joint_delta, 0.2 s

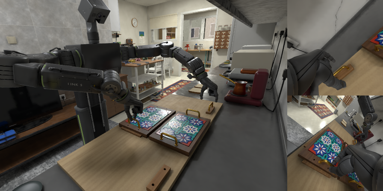R joints 96 56 -108 110 112 -46 -41, 458 -138 995, 1 -1 -100, 12 99 -1, 0, tips 13 28 105, 14 45 106, 5 37 58, -9 35 51, -18 34 47. L joints 96 43 -112 79 70 -45 48, 661 253 990, 0 0 -100, -100 2 0, 43, tips 13 -1 104, 13 -77 105, 5 -37 62, -8 -34 55, -18 -33 50. Torso joints 766. Base. Camera 844 -537 1294, -59 73 -34, 79 61 -5

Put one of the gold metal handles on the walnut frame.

R480488510506521481445501t500504499i500497499m500500500r500500500l500499500 L488499503466511512476499t500500500i500500500m500500499r500500499l500500500 T501 B500500500
